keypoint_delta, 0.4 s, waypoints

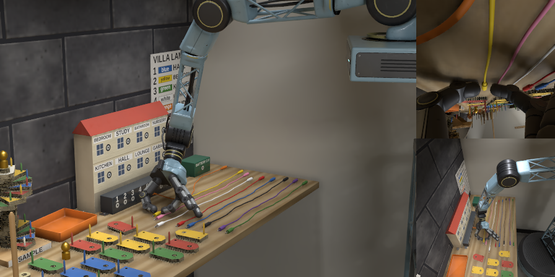R -154 699 1937, -21 76 -61, 88 -12 -45, 16, tips 0 -21 158, 30 125 157, 0 18 160, -30 125 157. Base. Camera 709, 0 23 97, 100 0 0

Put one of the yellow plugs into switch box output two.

R500501500509499495491501505t500506500m500495500r500500500 B500500500
